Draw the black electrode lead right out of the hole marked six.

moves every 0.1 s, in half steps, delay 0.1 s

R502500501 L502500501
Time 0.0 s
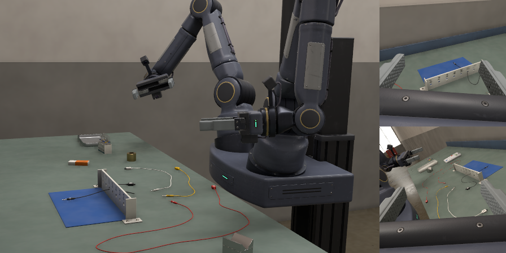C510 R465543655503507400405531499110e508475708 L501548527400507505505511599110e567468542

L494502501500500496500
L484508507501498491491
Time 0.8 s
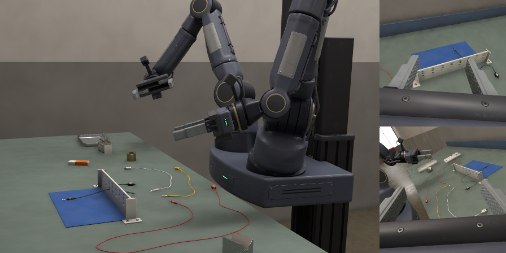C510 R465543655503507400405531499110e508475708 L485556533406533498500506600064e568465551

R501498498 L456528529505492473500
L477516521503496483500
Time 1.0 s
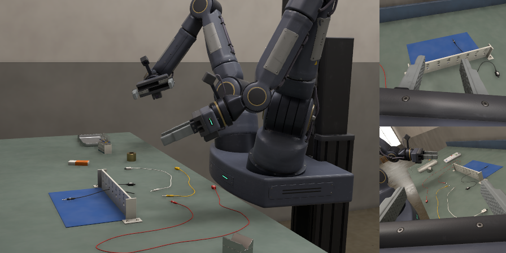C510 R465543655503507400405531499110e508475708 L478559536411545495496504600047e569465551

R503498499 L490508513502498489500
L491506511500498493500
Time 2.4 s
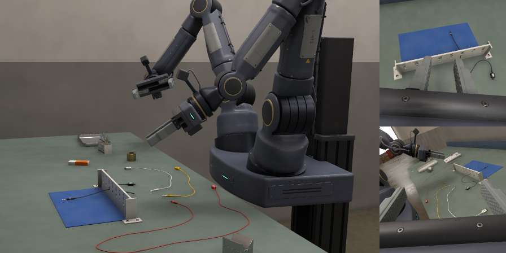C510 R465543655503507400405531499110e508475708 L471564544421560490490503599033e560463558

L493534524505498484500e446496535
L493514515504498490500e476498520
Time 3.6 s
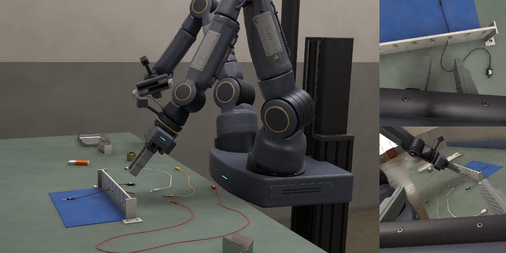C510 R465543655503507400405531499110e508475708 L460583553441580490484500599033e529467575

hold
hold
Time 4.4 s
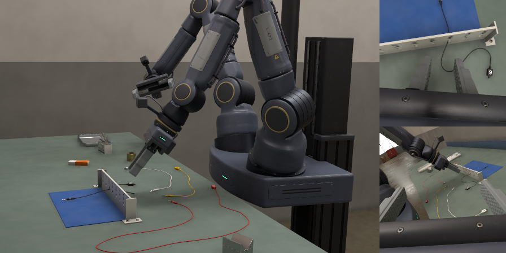C510 R465543655503507400405531499110e508475708 L460583553441580490484500599033e529467575

L490524496e457520532
L484538495e436534555
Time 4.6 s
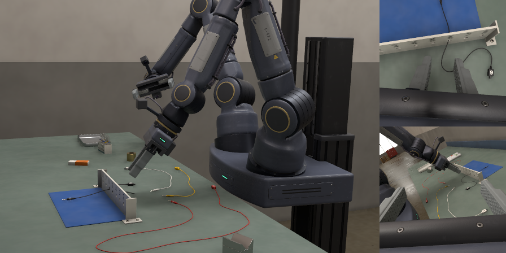C510 R465543655503507400405531499110e508475708 L459586553441580490484500599033e524469578

L483542497e428546564
L484540495e435548561
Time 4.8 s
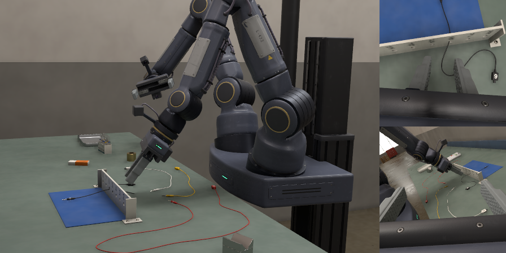C510 R465543655503507400405531499110e508475708 L457589553441580490484500599033e521472581

L488530497500500500467e451544550
L492522498e466534536
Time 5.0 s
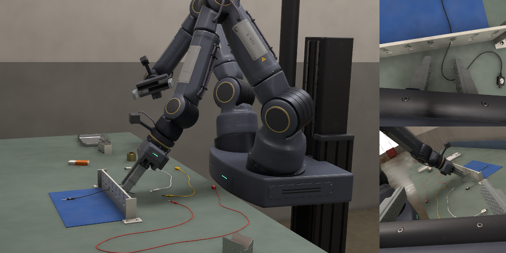C510 R465543655503507400405531499110e508475708 L455594552442581490484500599033e513477588

L497514498e478524524
hold
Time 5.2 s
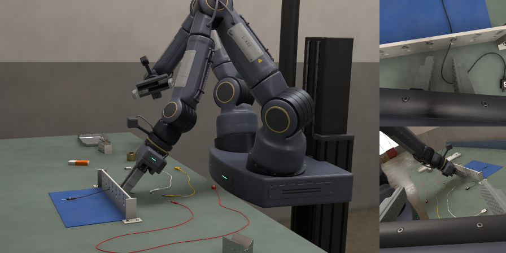C510 R465543655503507400405531499110e508475708 L454596552442581490484500599019e509481592

hold
hold
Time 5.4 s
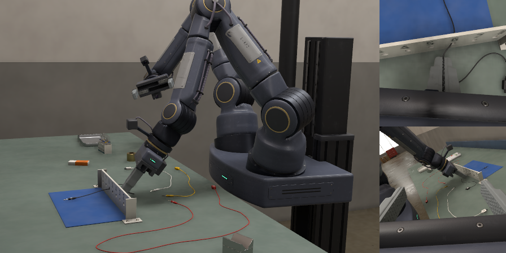C510 R465543655503507400405531499110e508475708 L454596552442581490484500599000e508482593

hold
hold
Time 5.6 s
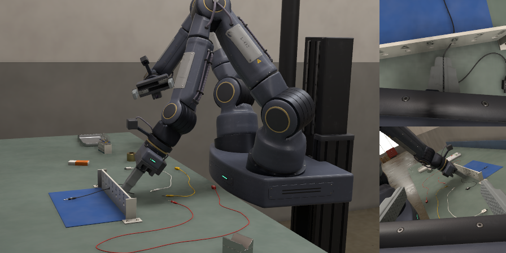C510 R465543655503507400405531499110e508475708 L454596552442581490484500599000e508482593

hold
Le494508513
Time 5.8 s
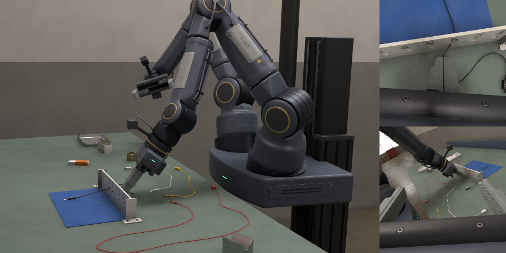C510 R465543655503507400405531499110e508475708 L454596552442581490484500599000e508482593

Le490520536
Le489532552
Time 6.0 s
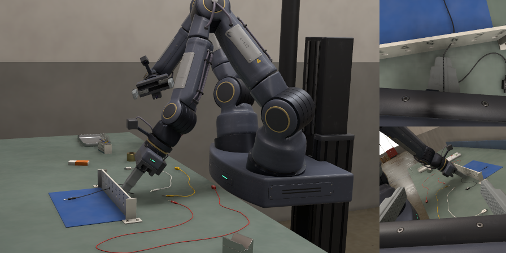C510 R465543655503507400405531499110e508475708 L454596552442581490484500599000e508483594

L502500501e489538559
Le488542558
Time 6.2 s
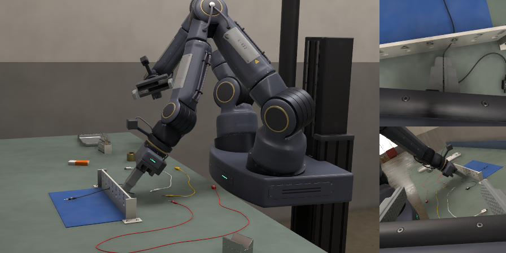C510 R465543655503507400405531499110e508475708 L454596552442581490484500599000e507486600

Le488548558
Le489554556
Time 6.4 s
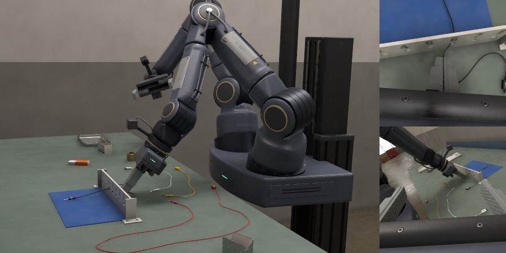C510 R465543655503507400405531499110e508475708 L454596552442581490484500599000e505490607

Le490558558
L505498510500496500500e505548557
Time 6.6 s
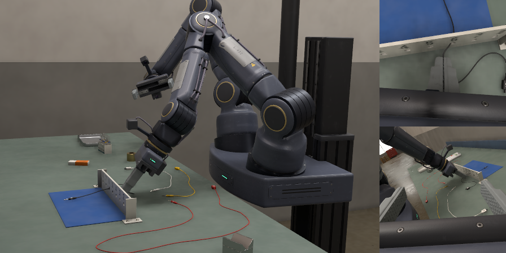C510 R465543655503507400405531499110e508475708 L454596552442581490484500599000e504496613

L511498523499492502500e524526552
L522494541501488503500e549502551
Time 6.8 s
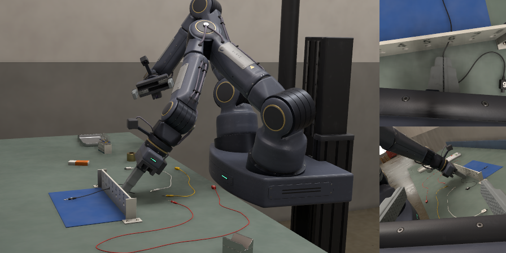C510 R465543655503507400405531499110e508475708 L455596554442581489482500598000e505501619

L530492554502482501500
L539492559500480500500
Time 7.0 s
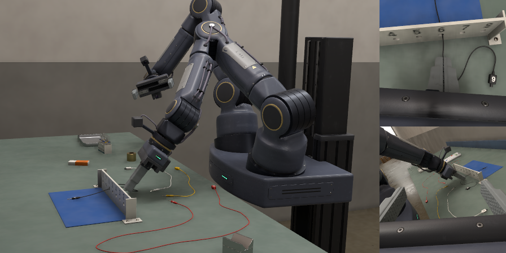C510 R465543655503507400405531499110e508475708 L457596559442580486477500597000e510502625

L544494558500480500500
L543496548500480500500
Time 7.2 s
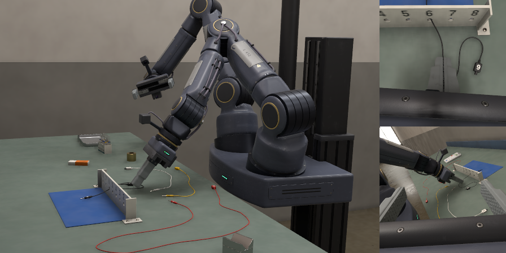C510 R465543655503507400405531499110e508475708 L461595566443580482469500595000e519500631

L541496540501484498500
L540498534501486498500
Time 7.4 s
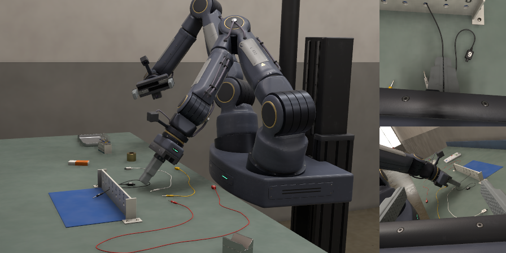C510 R465543655503507400405531499110e508475708 L466594571445580478462500593000e528497634

L537498532500486500500
L532498536500486500500
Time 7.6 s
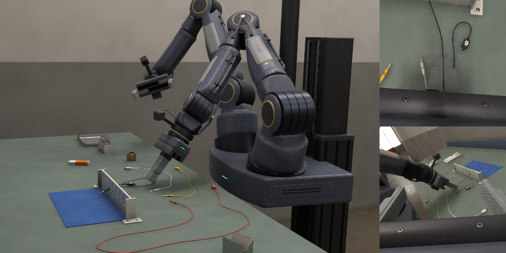C510 R465543655503507400405531499110e508475708 L470594575446580475457500590000e535494634

L530500542500486500500
L521500550501484498500
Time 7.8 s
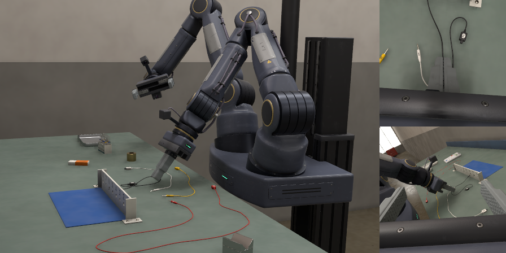C510 R465543655503507400405531499110e508475708 L473594579447580472453500588000e541491634

L509500562500480500500
L498502560500482500500
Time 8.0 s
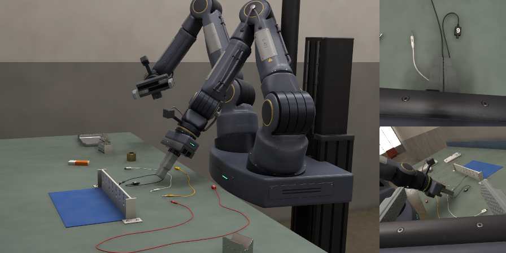C510 R465543655503507400405531499110e508475708 L475594585450581469447500585000e544486630

L495506551501486498500
L497506536501488498500
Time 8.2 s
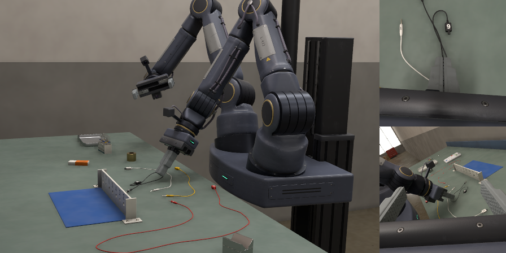C510 R465543655503507400405531499110e508475708 L474595592452580465442500581000e543482624

L500506523500492500500
L501504510
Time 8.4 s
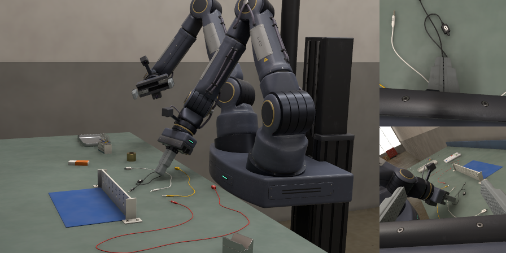C510 R465543655503507400405531499110e508475708 L474595595454581463438500579000e541481622

hold
L503500499
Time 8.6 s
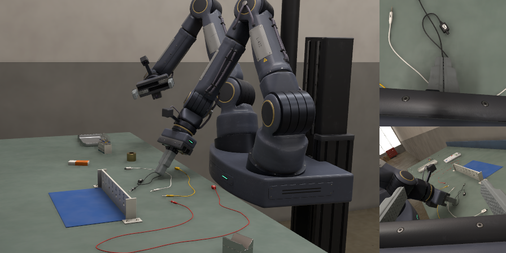C510 R465543655503507400405531499110e508475708 L474596596454581463438500578000e540481623

hold
hold
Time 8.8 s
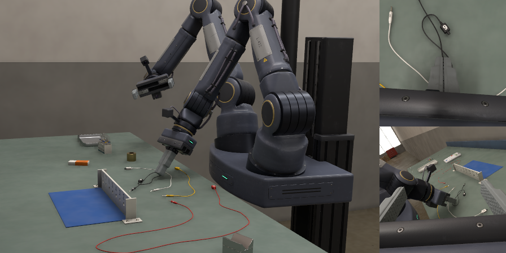C510 R465543655503507400405531499110e508475708 L474596596454581463438500578000e541481623

hold
hold
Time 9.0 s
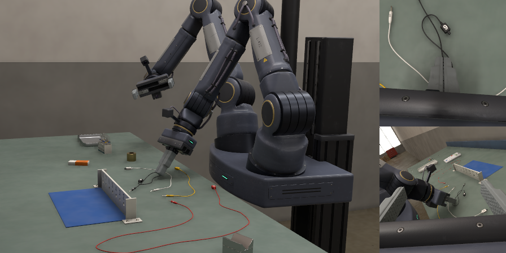C510 R465543655503507400405531499110e508475708 L474596596454581463438500578000e541481623

L501498498500500500522
hold
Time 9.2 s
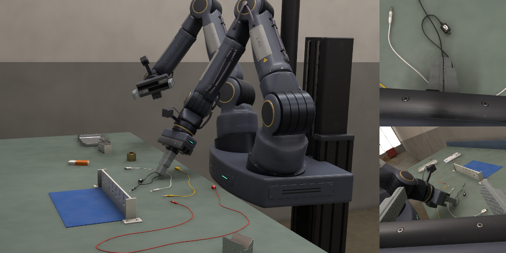C510 R465543655503507400405531499110e508475708 L474596596454581463438500578000e541481623

hold
hold
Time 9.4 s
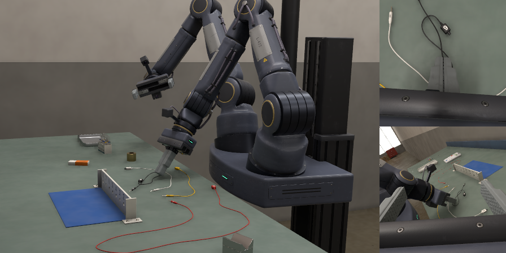C510 R465543655503507400405531499110e508475708 L474596596454581463438500578000e540481623

hold
hold
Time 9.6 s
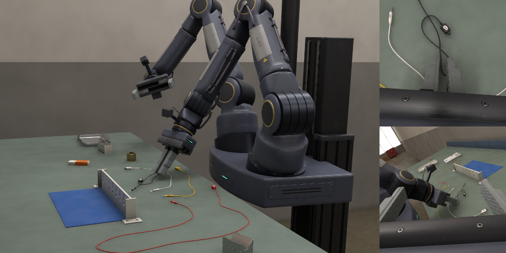C510 R465543655503507400405531499110e508475708 L474596596454581463438500578017e540481623

L503500499500500500511
L503488499
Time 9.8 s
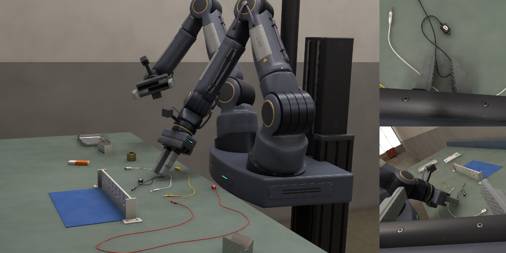C510 R465543655503507400405531499110e508475708 L474596596454581463438500578028e540481623

L503470499500500500531
L504446500498500503500
